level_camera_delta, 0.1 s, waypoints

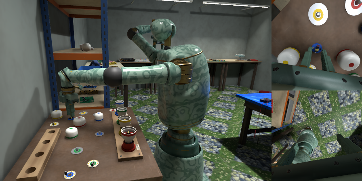R 202 75 1553, 0 100 -1, 65 1 76, 110. L -351 379 861, 0 100 0, 77 0 -64, 26. Base. Camera 411, 0 27 96, 100 -2 0

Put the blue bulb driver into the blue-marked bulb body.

R500501500500500499500 L500508500500500500500 B500500500
